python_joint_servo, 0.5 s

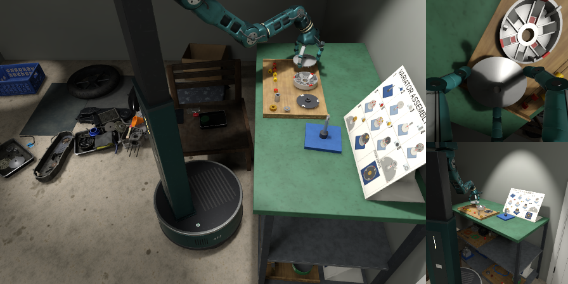R joints -6 40 61 -22 -67 -145, 651 17 83, 1 0 -100, -89 45 -1, 105, tips 0 -61 153, 53 31 153, -52 30 153. Torso joints 763. Base. Camera -290 -1075 964, 25 65 -72, 91 -42 -6
arm.servo_j([-0.097, 0.696, 1.066, -0.387, -1.169, -2.531])
arm.gripper.move(0.105)
arm.move_thumb(0.000, -0.061, 0.153)
arm.move_index(0.053, 0.031, 0.153)
arm.move_middle(-0.052, 0.030, 0.153)
torso.move(0.763)
base.move(0.000, 0.000, 0.000)

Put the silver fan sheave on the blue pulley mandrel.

arm.servo_j([0.096, 0.562, 1.422, -0.314, -1.361, -2.681])
arm.gripper.move(0.089)
arm.move_thumb(0.000, -0.048, 0.153)
arm.move_index(0.034, 0.020, 0.152)
arm.move_middle(-0.034, 0.020, 0.152)
